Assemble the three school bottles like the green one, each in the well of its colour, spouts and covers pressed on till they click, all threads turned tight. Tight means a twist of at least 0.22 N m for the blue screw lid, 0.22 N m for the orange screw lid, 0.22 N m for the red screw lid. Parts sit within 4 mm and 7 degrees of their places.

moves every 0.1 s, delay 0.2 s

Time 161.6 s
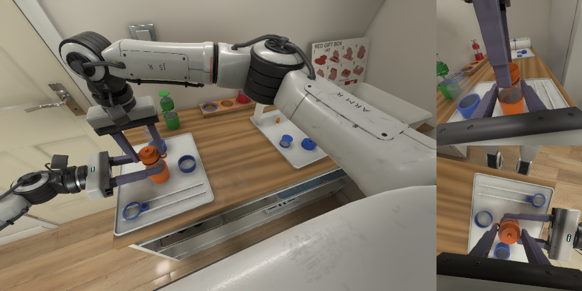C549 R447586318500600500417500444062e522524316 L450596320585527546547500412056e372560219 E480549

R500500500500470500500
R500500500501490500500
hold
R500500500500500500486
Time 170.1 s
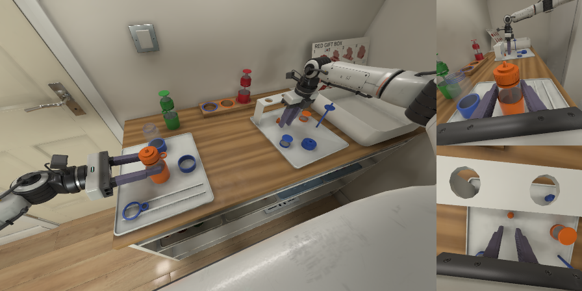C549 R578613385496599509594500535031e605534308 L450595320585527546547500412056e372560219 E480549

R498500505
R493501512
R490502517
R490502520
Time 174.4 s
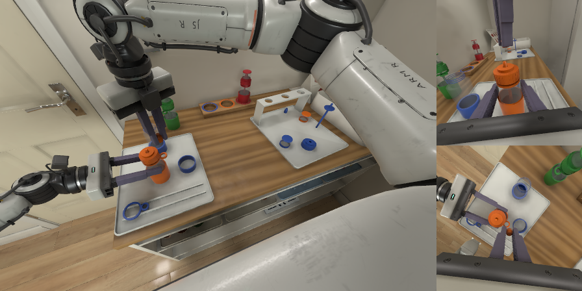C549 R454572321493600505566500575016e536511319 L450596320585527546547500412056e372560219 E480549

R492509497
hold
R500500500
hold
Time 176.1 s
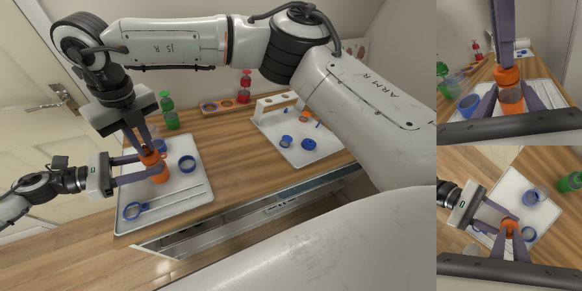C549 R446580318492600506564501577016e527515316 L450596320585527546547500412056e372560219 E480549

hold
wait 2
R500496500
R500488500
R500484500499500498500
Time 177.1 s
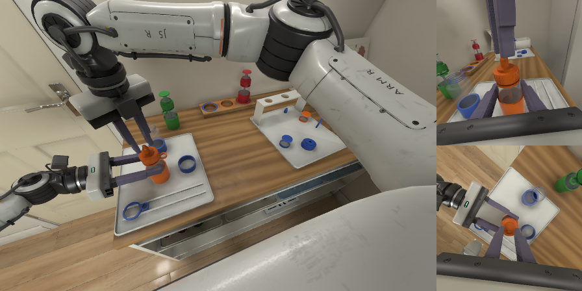C549 R446573318496600503564500577027e523512314 L450596320585527546547500412056e372560219 E480549

R500498500
hold
hold
R500500501500500500479
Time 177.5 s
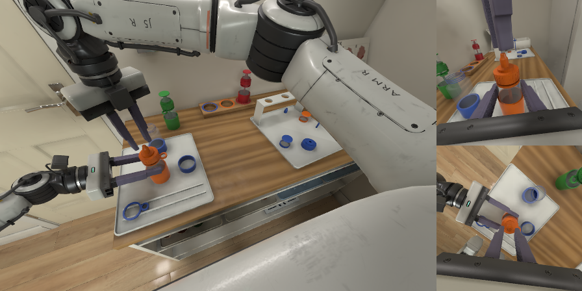C549 R446571318500600500563500577027e521512313 L450596320585527546547500412056e372560219 E480549

hold
hold
hold
hold
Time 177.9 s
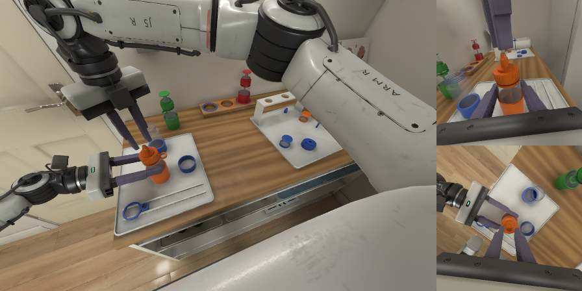C549 R446571318500600500563500577014e521512313 L450596320585527546547500412056e372560219 E480549

hold
R500503500
R500506500
R500510500
R500513500
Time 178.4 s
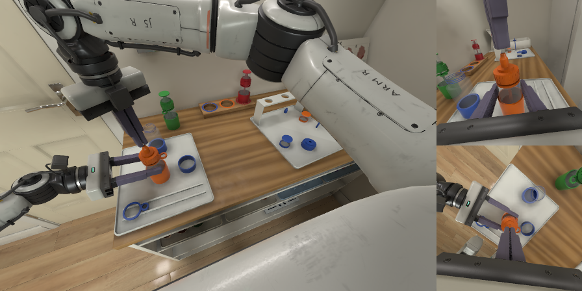C549 R446572318500600500563500577002e521512313 L450596320585527546547500412056e372560219 E480549

R500513500
R500518500
R500520500
R500520500
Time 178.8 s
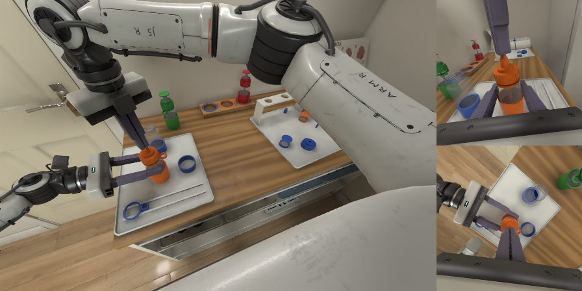C548 R446574318499600501564500577002e521514314 L450596320585527546547500412056e372561219 E480549

R500517501
R500512501
R500506500
R500498500
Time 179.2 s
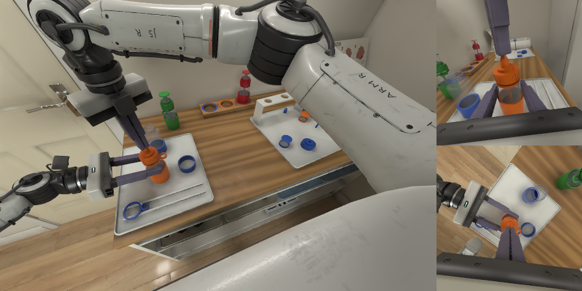C548 R446574318499600501564500577002e521514314 L450596320585527546548500412056e372561220 E480549

R499494500
R499494500
hold
hold
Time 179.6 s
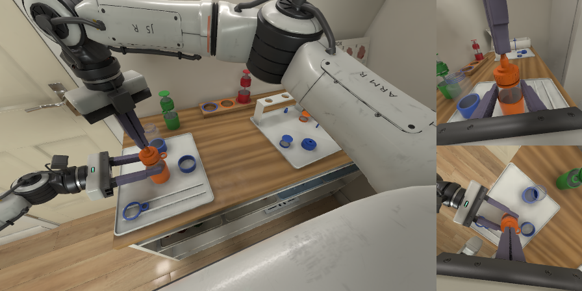C549 R446573318500600500564500577002e521513313 L450596320585527546547500412056e372560219 E480549

hold
R500500500500500500527
hold
hold
hold
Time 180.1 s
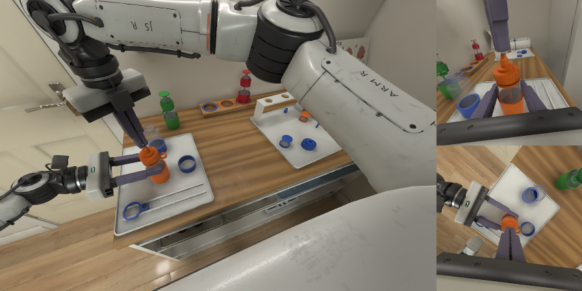C549 R446572318500600500563500577002e521513313 L450596320585527546547500412056e372560219 E480549

hold
hold
R502494501
R506485503500501500500
R518482509500503500500
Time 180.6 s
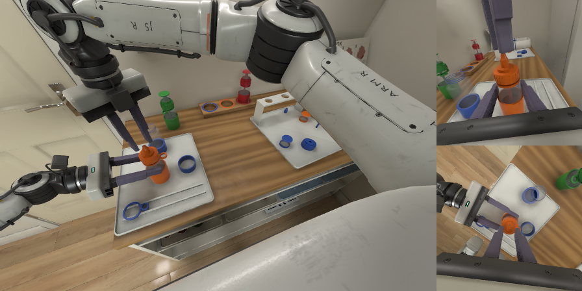C549 R446572318500600500563500577029e521512313 L450596320585527546547500412056e372560219 E480549

R535488518501505501500
R548495525501506501500
R554500527501507501500
R556504528501508501529
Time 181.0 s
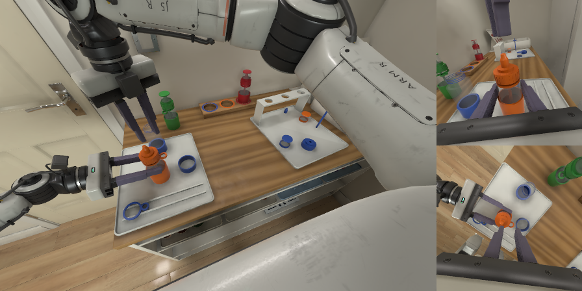C549 R458566324499600501568500574029e536509318 L450596320585527546547500412056e372560219 E480549

R556506528501508501500
R556507528501508501500
R556508528501508500500
R555509529501507500500e547506495
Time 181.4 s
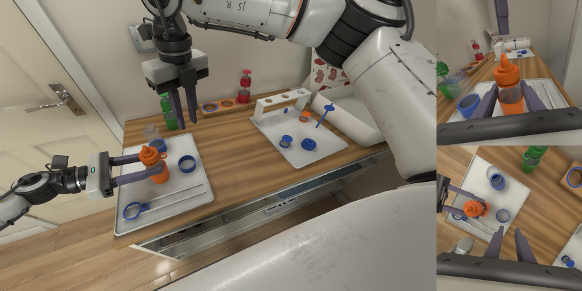C549 R479567334497600503575500566029e555511321 L450596320585527546547500412056e372560219 E480549

R555510528501507500500e547506491
R556510528502508501500
R555510529502508501500
R555511528501507500500
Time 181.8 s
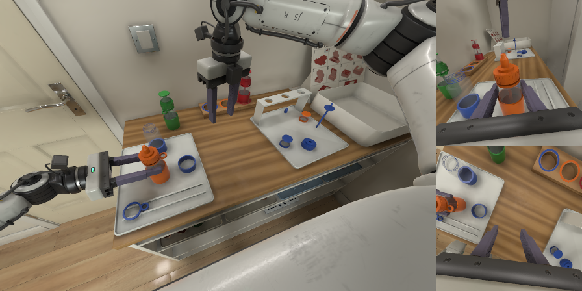C549 R504571347496600505582501557058e578514319 L450596320585527546547500412056e372560219 E480549

R555512528501507500500
R555512528502508500500
R555512528502508500500
R555513528502508500500
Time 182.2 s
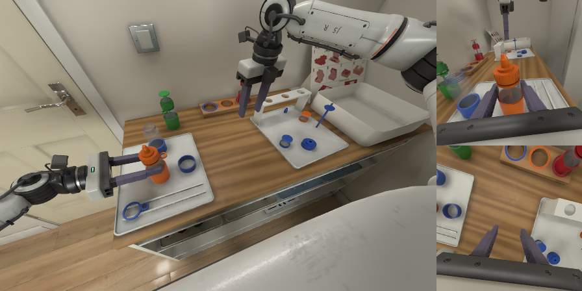C549 R532577361495599509589501546058e598521312 L450596320585527546547500412056e372560219 E480549

R555514528502508500500e519505486
R555514528502507500500
R554513529503507500500
R554515528503508500500
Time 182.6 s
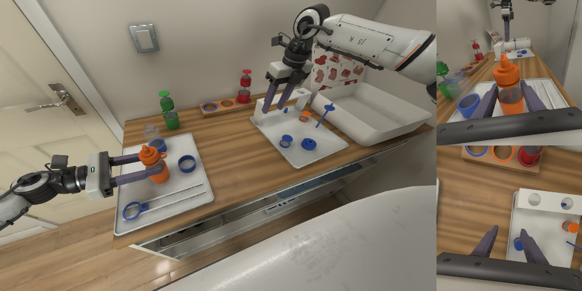C549 R557582374495599512594500535058e607524306 L450595320585527546547500412056e372560219 E480549

R555516528502508500500
R554517528502508500500
R553519528503508500500
R550520526503507500500
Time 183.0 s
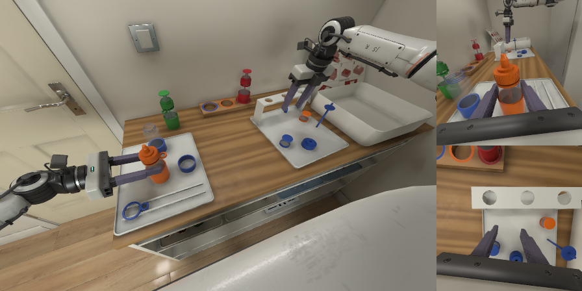C549 R579588385496599515597500525058e608527305 L450595320585527546547500412056e372560219 E480549

R545520524503506500500
R535520520502505500500
R523518514502504499500
R512512508502503499500
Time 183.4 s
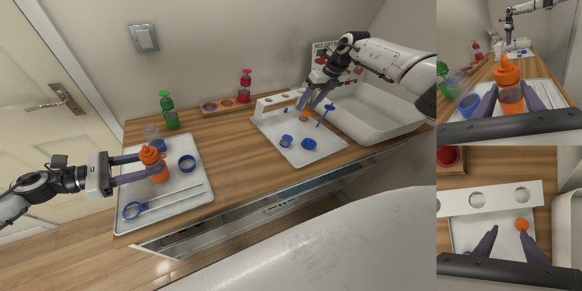C549 R604598397497598518599501513058e602532310 L450595320585527546547500412056e372560219 E480549

R504505504
hold
hold
hold
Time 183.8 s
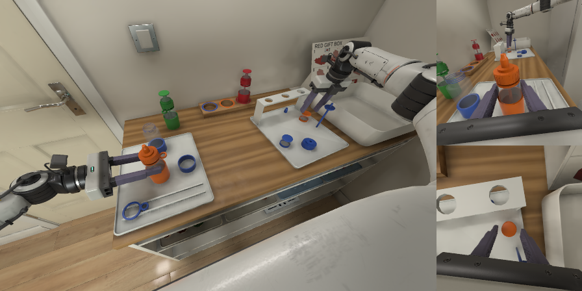C549 R609603400498598520600500509058e600533312 L450595320585527546547500412056e372560219 E480549

hold
hold
R499499501
hold
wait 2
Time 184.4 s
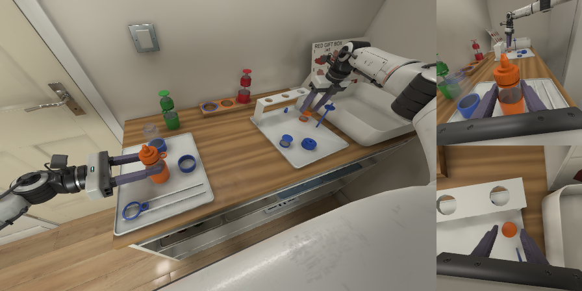C549 R609603400498598520600500509058e599533312 L450595320585527546547500412056e372560219 E480549

R500509500
R500518499
R500520499
R500519500
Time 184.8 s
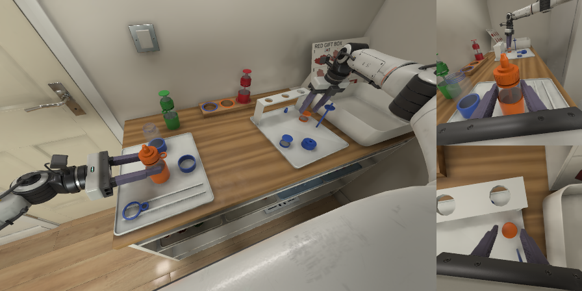C549 R609606400498598520600500510058e599535312 L450595320585527546547500412056e372560219 E480549

R499516500
R500512500
R500506500
hold
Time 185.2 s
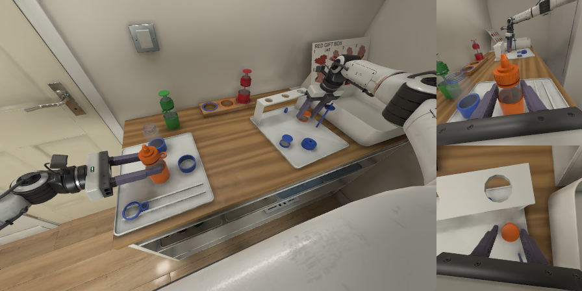C549 R608613400498598520600500509058e599538312 L450595320585527546547500412056e372560219 E480549

hold
R500500500500500500477
hold
hold
hold
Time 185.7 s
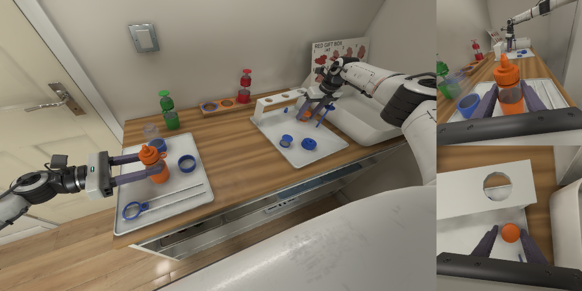C549 R608614400498598520600500509058e598538313 L450595320585527546547500412056e372560219 E480549

hold
hold
hold
R500500500500500500490
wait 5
R499488500500500500504
R495476498500499500500
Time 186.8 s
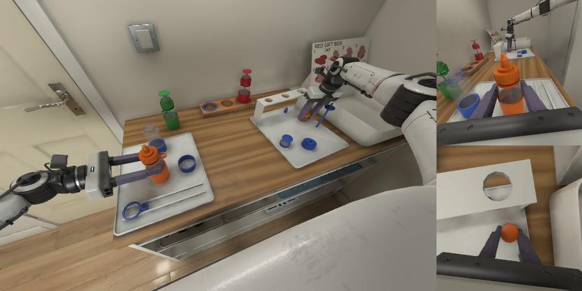C549 R608614400498598520600500509040e598538313 L450595320585527546547500412056e372560219 E480549

R482472490499497500500
R469473483499495500500e523482483 Le500499500
R458474478500493500500
R450477474500492501500
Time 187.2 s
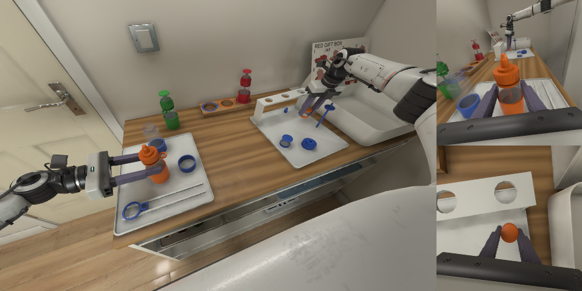C549 R603604397498598520599500513040e605532308 L450595320585527546547500412056e372560219 E480549

R446479472499492501500
R444480472499493501500
R444482472499493500500
R444483472499492500500
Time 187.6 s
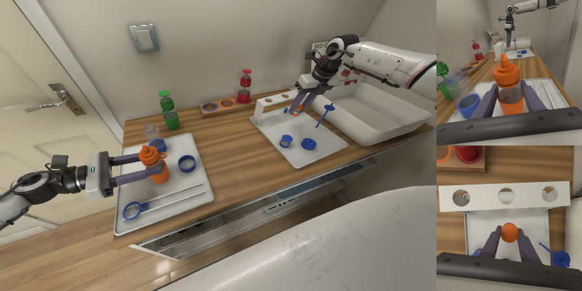C549 R581594386496598520597499524040e611529302 L450596320585527546547500412056e372560219 E480549

R444483472499492501500
R444484472499492501500e489490509
R443484472499492501500
R444485472499492500500
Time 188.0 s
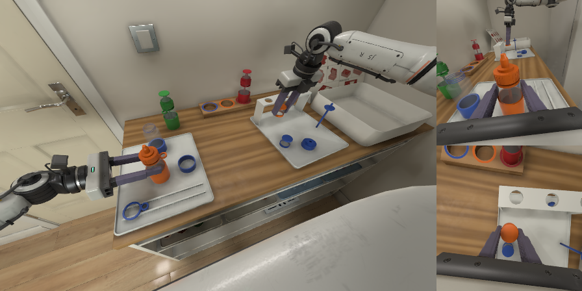C549 R559587375494598519594499533040e610527303 L450596320585527546547500412056e372560219 E480549

R444486472499492500500
R444486472499492501500
R444486472500492501500e471486516
R444487472500492500500
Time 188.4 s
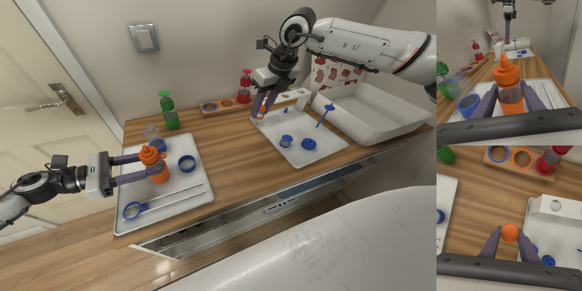C549 R531579361492598518589499546040e599522311 L450596320585527546547500412056e372560219 E480549

R444488471499492500500
R444488471499492501500
R444488472500493501500
R444490472500493501500
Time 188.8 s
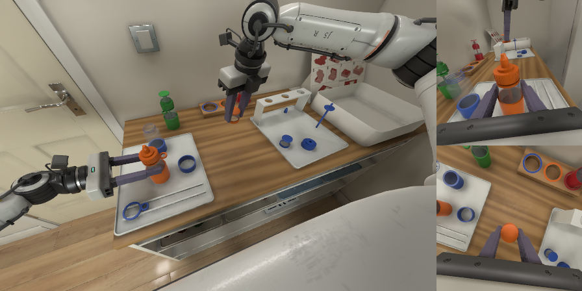C549 R509574350490598516583499555040e587517317 L450596320585527546547500412056e372560219 E480549

R443490472500492501500e452488506
R443491472500492501500e450487502
R444492471500492501500
R444493472500492501500
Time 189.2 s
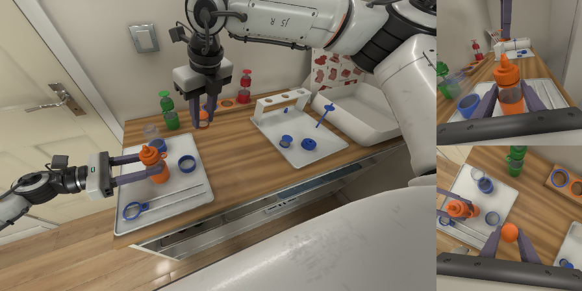C549 R483570337488598515576500565040e566512321 L450596320585527546547500412056e372560219 E480549

R447497473500493500500
R451500475500494501500
R463504481500495501500
R476508488500496501500
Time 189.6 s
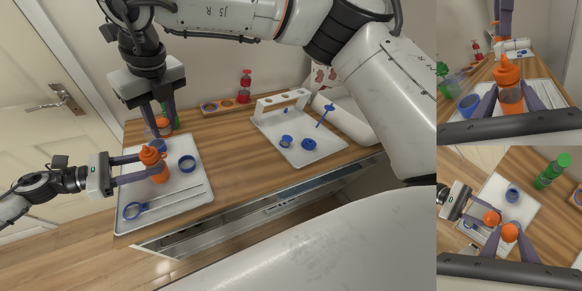C549 R459567324487598513568500573040e542509319 L450596320585527546547500412056e372560219 E480549

R488506494
R496502499
hold
hold
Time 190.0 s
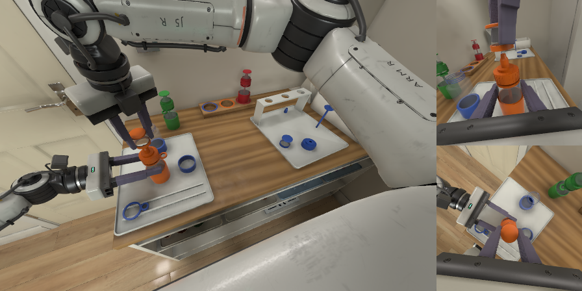C549 R446569318485598512564500577040e531510317 L450596320585527546547500412056e372560219 E480549

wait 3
R501500499
hold
R500500500
hold
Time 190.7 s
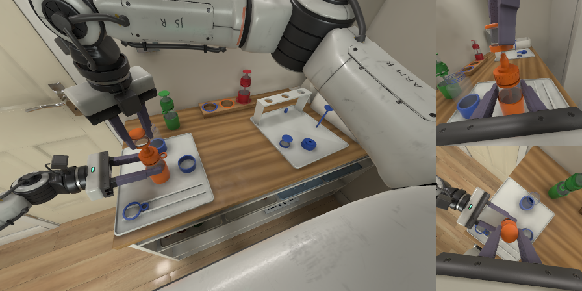C549 R447569318485598512564500577040e531510317 L450596320585527546547500412056e372560219 E480549

hold
R499505499
R499510499500500501500
R500514499502500503500
R502515499504500505500
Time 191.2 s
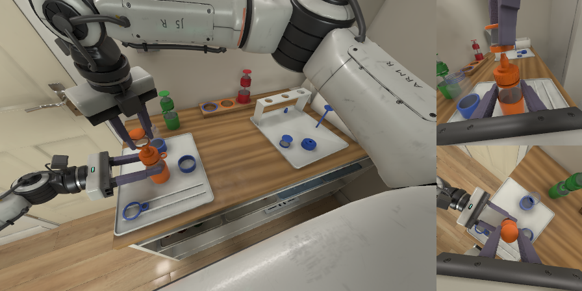C549 R446571318484598512564500577040e532511317 L450596320585527546547500412056e372560219 E480549

R502513499505500507490
R502509498505500507500
R502506499504500505500
R500504500
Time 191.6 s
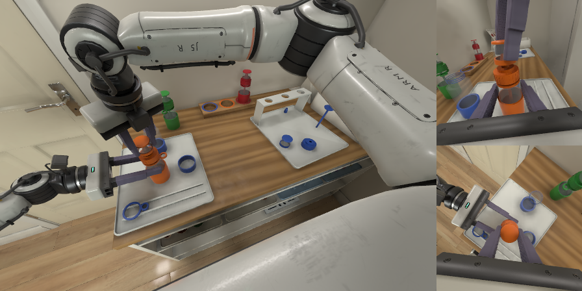C549 R447577317476595518564501577041e537513319 L450596320585527546547500412056e372560219 E480549

R498503501
R497502502
R498501501497500497500
R499501500495500494500
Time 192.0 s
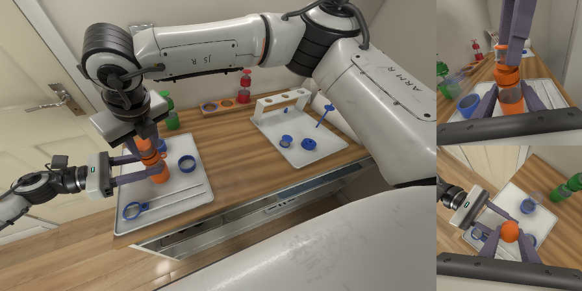C549 R447578317473594521564501577042e538514320 L450596320585527546547500412056e372560219 E480549

R499502500494500493500
R499503500494500494500
R500503500497499496500
R500501499499499499500
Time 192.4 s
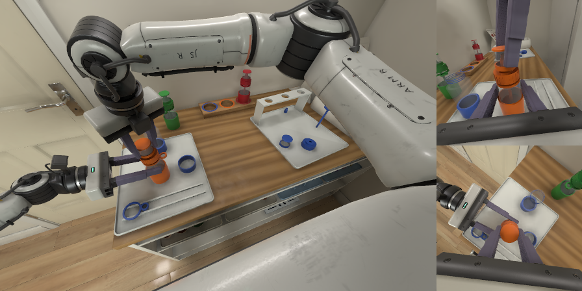C549 R446578318481597515564501577042e534514319 L450596320585527546547500412056e372560219 E480549

hold
hold
R499505500
R500510500
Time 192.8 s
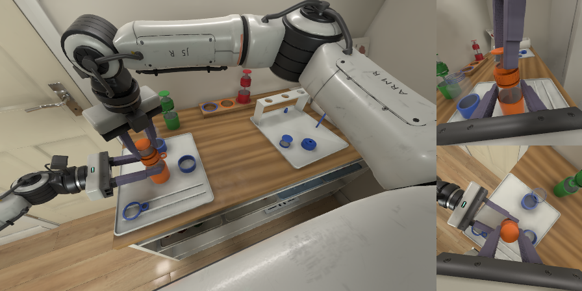C549 R446579318484598512564501577042e532515318 L450596320585527546547500412056e372560219 E480549

R500513499
R500515499
R500515500
R499514499
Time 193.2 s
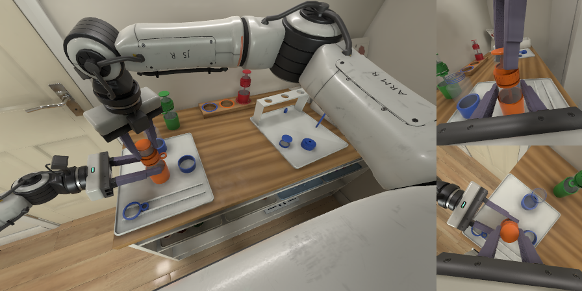C549 R446580318483598513564501577042e532515319 L450596320585527546547500412056e372560219 E480549

R499508499
R499502499
R499501499
hold
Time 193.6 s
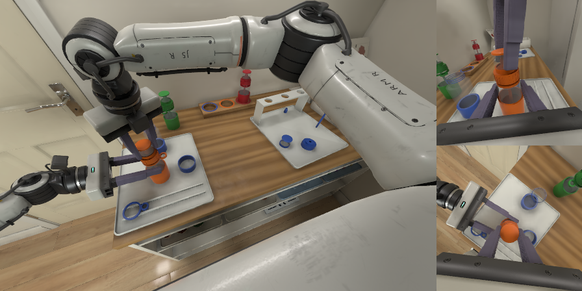C549 R446580318484598513564500577042e532515318 L450596320585527546547500412056e372560219 E480549

hold
R500501499499500500514 L500500500500500500516
hold
hold
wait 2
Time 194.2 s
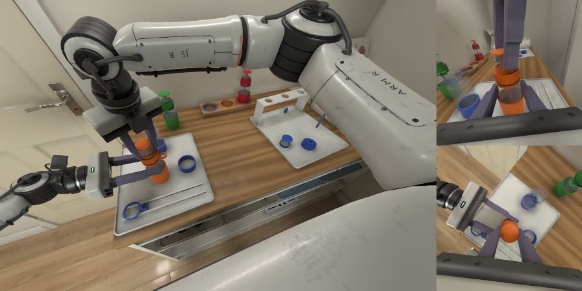C549 R446580318484598513564500577053e532515318 L450596320585527546547500412056e372560219 E480549

hold
R500494500
R500483500
R501472501501497502500 L494499497
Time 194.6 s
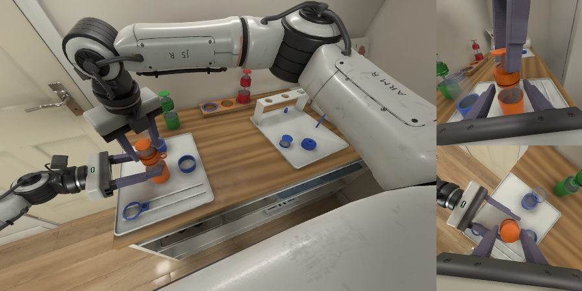C549 R446580318484598512564501577056e532515318 L450596320585527546547500412072e372560219 E480549

R504463501503493504500 L485495492
R509459502505487508500 L479485488500499500500
R514460502507481512500 L477471485500498500500
R520468504508479514516 L483456490500497500500
